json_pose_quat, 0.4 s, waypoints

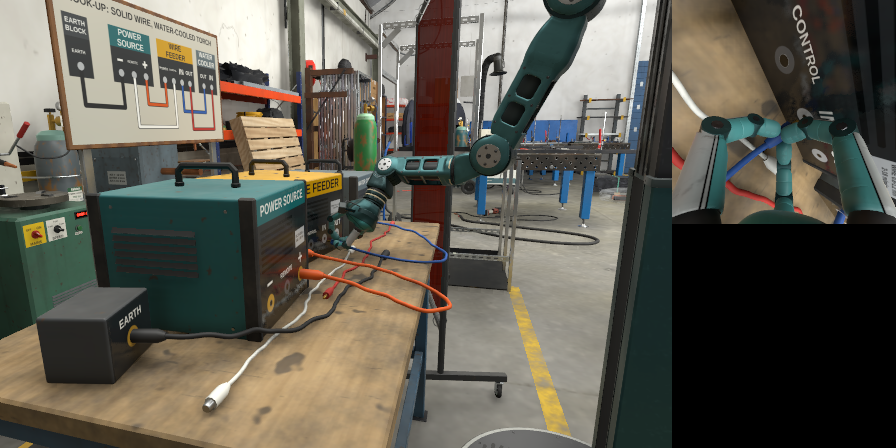R 604 13 44, 71 2 -71, 43 -81 40, 9, tips 0 -14 138, 5 3 133, -16 9 138. Base. Camera 116 1028 344, 42 -88 -22, -90 -43 -1
{"arm": {"position": [0.604, 0.013, 0.044], "rotation": [0.106, 0.878, 0.287, 0.367], "gripper": 0.009, "thumb": [0.000, -0.014, 0.138], "index": [0.005, 0.003, 0.133], "middle": [-0.016, 0.009, 0.138]}, "base": [0.000, 0.000, 0.000]}

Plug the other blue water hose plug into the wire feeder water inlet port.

{"arm": {"position": [0.605, 0.013, 0.042], "rotation": [0.106, 0.878, 0.288, 0.367], "gripper": 0.000, "thumb": [0.000, -0.005, 0.131], "index": [0.007, 0.004, 0.136], "middle": [-0.006, 0.000, 0.129]}}
